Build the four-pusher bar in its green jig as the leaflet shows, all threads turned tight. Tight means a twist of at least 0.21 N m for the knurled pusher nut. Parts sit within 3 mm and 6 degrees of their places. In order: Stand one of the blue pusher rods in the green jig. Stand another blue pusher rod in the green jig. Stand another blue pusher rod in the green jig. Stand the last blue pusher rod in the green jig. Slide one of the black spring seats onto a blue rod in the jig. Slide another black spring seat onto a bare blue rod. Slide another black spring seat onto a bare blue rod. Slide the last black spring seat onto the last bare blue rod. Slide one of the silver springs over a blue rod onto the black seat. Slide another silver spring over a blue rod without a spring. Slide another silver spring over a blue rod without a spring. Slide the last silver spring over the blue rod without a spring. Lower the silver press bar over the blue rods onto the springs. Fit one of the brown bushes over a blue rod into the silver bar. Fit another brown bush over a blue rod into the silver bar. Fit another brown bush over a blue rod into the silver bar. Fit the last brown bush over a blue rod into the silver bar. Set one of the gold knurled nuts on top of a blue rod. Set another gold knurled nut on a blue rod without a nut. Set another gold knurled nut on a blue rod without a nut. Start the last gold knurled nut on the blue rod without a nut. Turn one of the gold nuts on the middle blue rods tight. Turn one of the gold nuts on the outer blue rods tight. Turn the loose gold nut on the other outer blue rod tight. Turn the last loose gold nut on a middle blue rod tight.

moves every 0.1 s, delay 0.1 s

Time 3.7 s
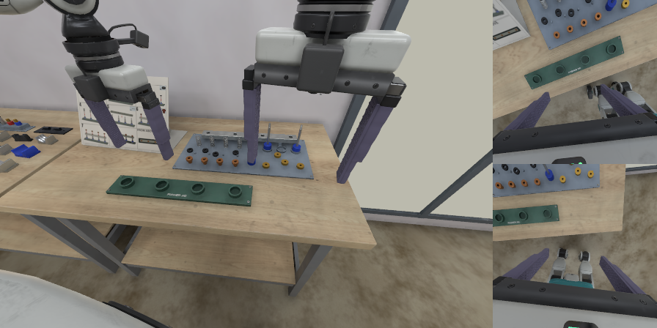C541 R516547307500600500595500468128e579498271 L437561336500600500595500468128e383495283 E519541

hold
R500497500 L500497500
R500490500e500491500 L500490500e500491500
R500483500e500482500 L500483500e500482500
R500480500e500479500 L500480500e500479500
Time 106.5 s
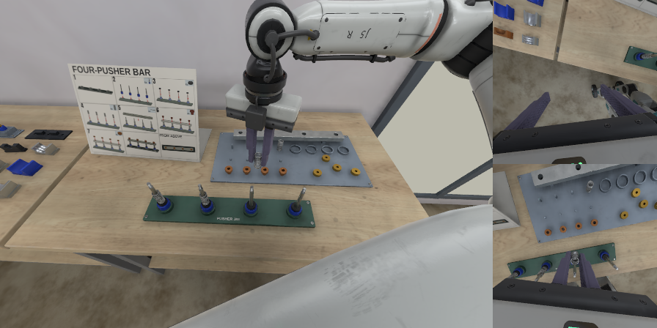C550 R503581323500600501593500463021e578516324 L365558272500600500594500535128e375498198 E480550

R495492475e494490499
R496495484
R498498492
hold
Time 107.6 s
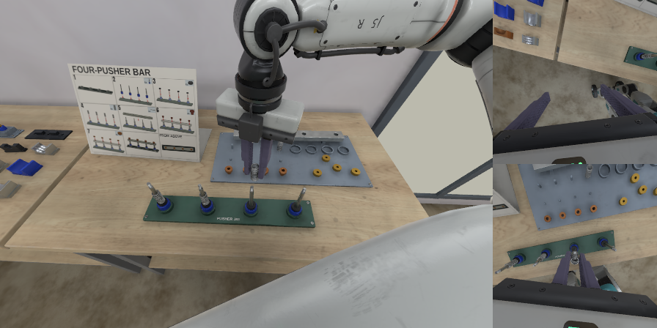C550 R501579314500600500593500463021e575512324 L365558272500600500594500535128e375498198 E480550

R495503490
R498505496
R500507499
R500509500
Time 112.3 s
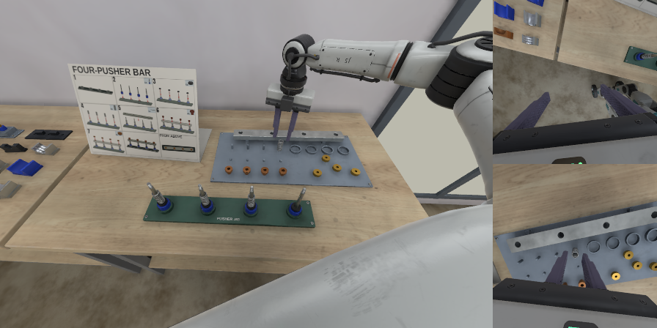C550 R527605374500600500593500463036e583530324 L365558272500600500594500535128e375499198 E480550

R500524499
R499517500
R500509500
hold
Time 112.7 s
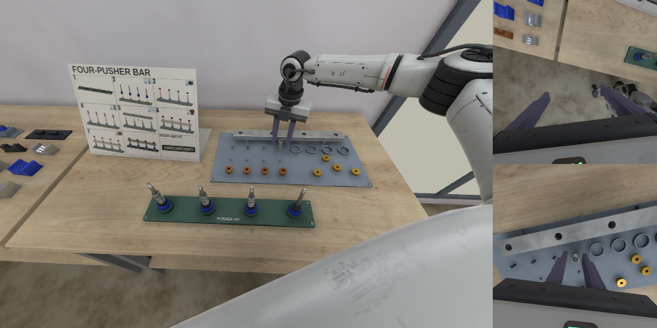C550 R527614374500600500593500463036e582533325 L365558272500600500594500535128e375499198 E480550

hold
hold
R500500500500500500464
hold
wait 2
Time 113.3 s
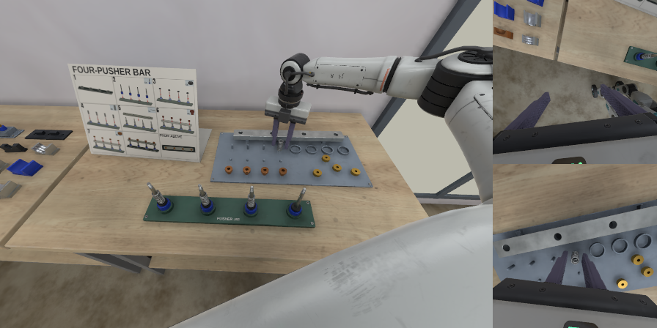C550 R527614374500600500593500463033e582533325 L365558272500600500594500535128e375499198 E480550

hold
hold
R500498500
R500487500
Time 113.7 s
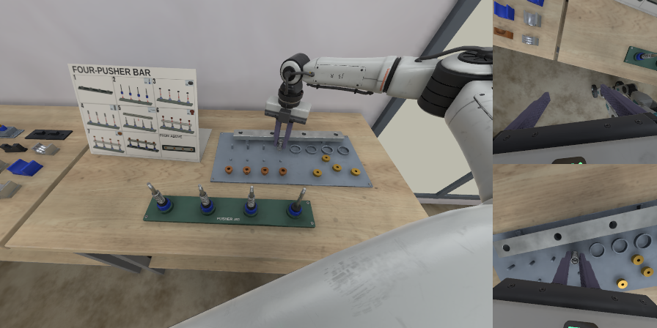C550 R527614374500600500593500463021e582533325 L365558272500600500594500535128e375499198 E480550

R500475498
R500468488
R501467478
R503469467
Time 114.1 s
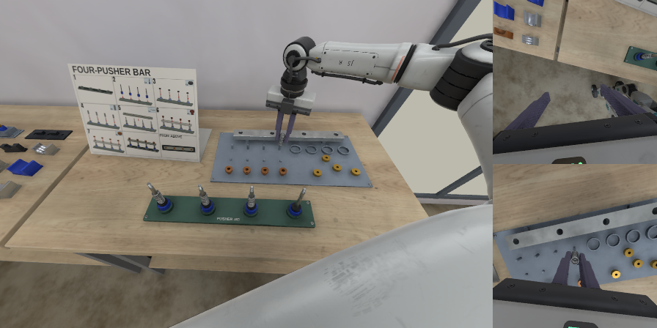C550 R527601369500600501593500463021e587528323 L365558272500600500594500535128e375499198 E480550

R503472459e522486487
R503475454e522487486
R504477450
R504478447
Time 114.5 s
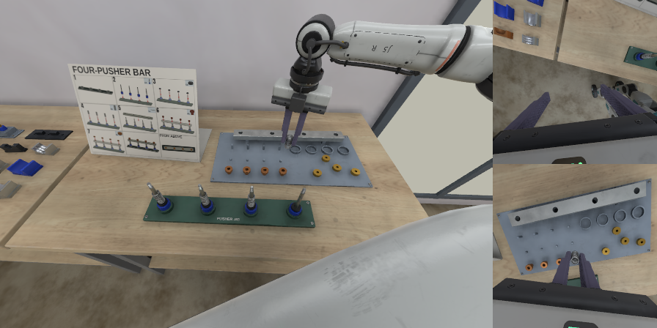C550 R529590349500600501593501463021e597523316 L365558272500600500594500535128e375499198 E480550

R504479446
R503480447
R503482449
R503486455e509494491
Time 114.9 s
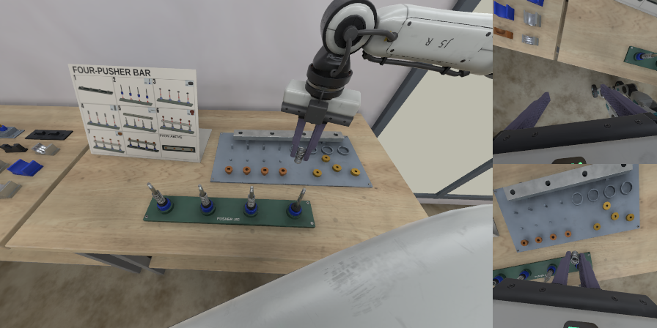C550 R531581326500600501593501463021e604521311 L365558272500600500594500535128e375499198 E480550

R502491464e506493493
R501497475
R501502484
R501502492
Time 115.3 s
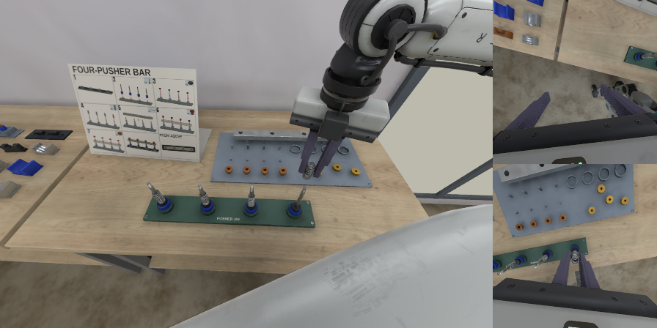C550 R532579314500600500593500463021e606519309 L365558272500600500594500535128e375499198 E480550

R500501498
hold
hold
hold
hold
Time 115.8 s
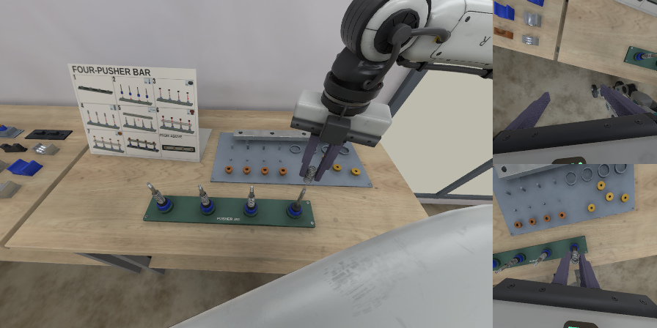C550 R532579314500600500593500463021e606519309 L365558272500600500594500535128e375498198 E480550

hold
R497500493
R495501488
R496503490
R498505495
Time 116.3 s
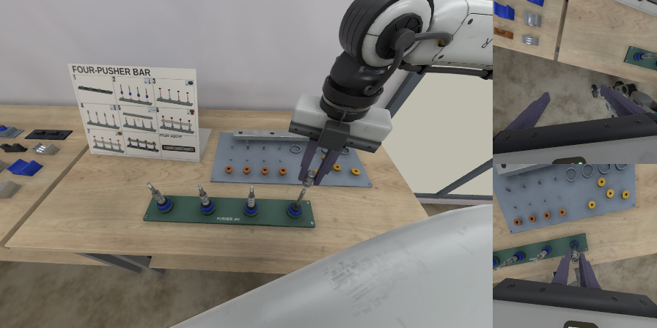C550 R530579311500600500593500463021e605519310 L365558272500600500594500535128e375498198 E480550

R499507499
R500509500
R500511500
R500513500
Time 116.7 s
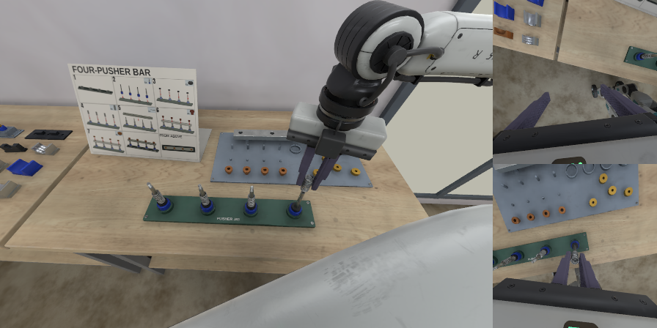C550 R530583310500600500593500463021e605520310 L365558272500600500594500535128e375499198 E480550

R500518500
R500523500
R500528500
R500531500e500509502
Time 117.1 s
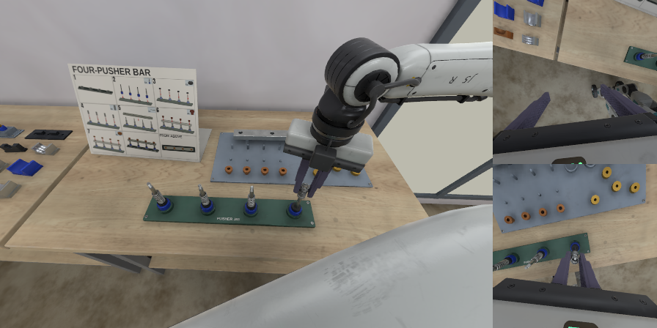C550 R530593310500600500593500463021e605525311 L365558272500600500594500535128e375499198 E480550

R500526500e501506501
R500519500
R500513500
R500508500
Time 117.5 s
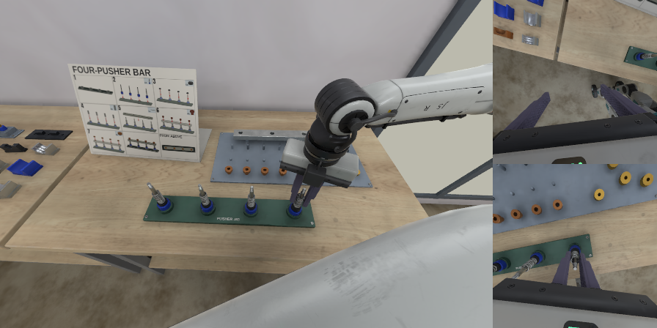C550 R530603310500600500593500463021e605527311 L365558272500600500594500535128e375499198 E480550

R500504500
hold
hold
hold
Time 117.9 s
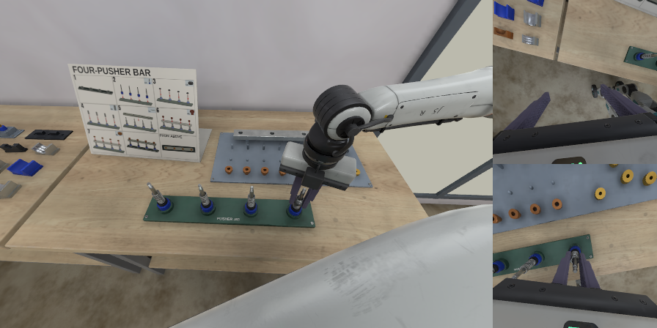C550 R530604310500600500593500463021e605528312 L365558272500600500594500535128e375499198 E480550

R500501500500500500535
hold
hold
hold
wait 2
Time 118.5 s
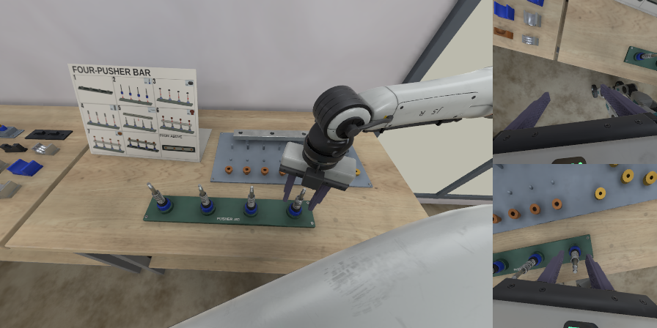C550 R530604310500600500593500463056e605528311 L365558272500600500594500535128e375499198 E480550

R501498505500502500500
R501497514500506500500
R502497528500512500500
R504499541500518500500
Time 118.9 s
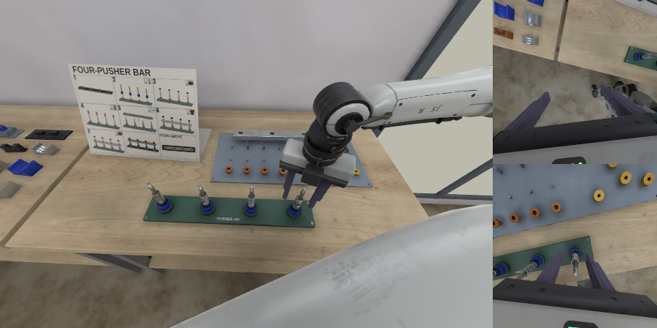C550 R530603315500600500590500457056e605528311 L365558272500600500594500535128e375499198 E480550

R505501550500523500500
R504502554501524500500
R504503556501525500500e490497508
R505503558501526500500
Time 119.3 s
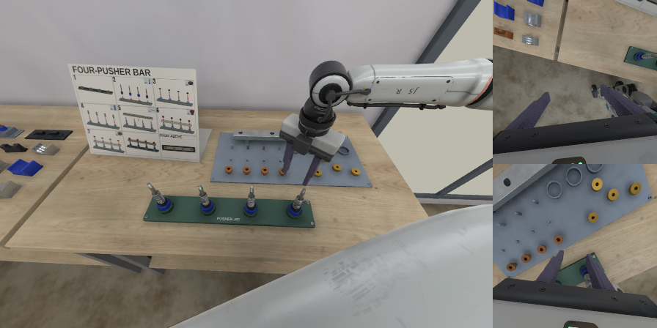C550 R532604337500600499570500429056e602528314 L365558272500600500594500535128e375499198 E480550

R505503559501526500500
R505504559501526500500
R504504559501526500500
R504504557501525500500
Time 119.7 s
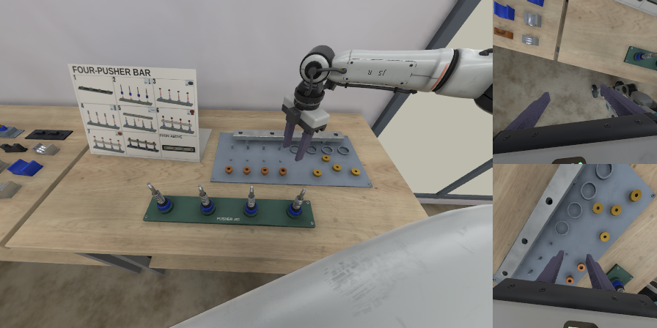C550 R534605363500600499537499407056e593529320 L365558272500600500594500535128e375499198 E480550

R504503551501522500500
R503503543502519500500
R502502533502515499500
R501502523501510499500
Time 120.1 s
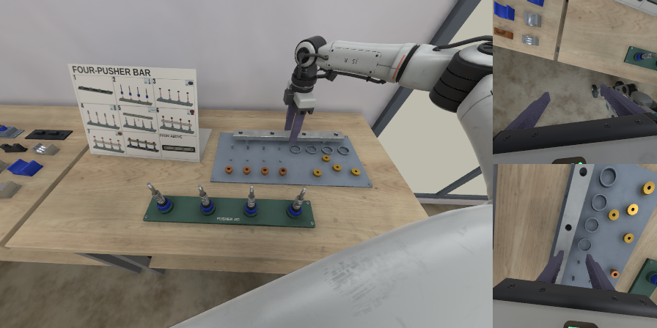C550 R536607383500600499505499400056e581531325 L365558272500600500594500535128e375499198 E480550

R500501514501505500500
R500500506501502500500
hold
hold
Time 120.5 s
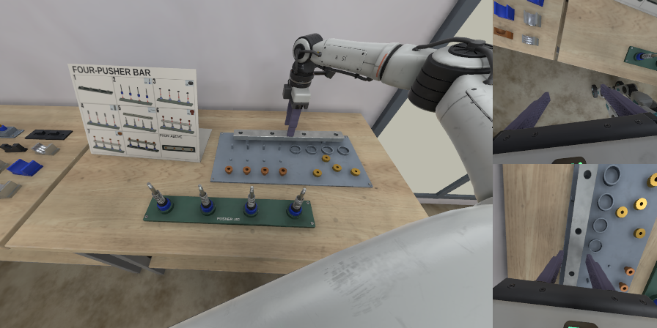C550 R536607388500600500498500400056e578531326 L365558272500600500594500535128e375499198 E480550

hold
hold
R500512500
R500522500
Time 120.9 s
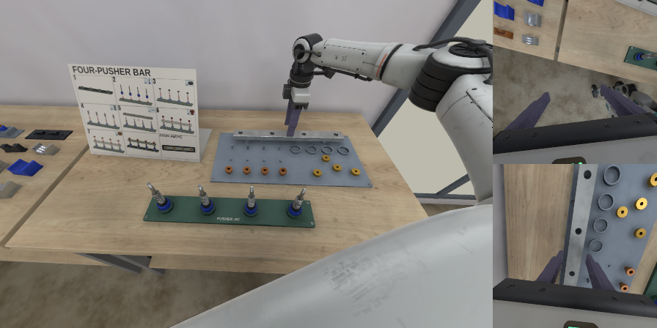C550 R536609388500600500498500400056e578532326 L365558272500600500594500535128e375499198 E480550

R501522500e498507500
R500515501e499504500
R500508500e500502500
hold
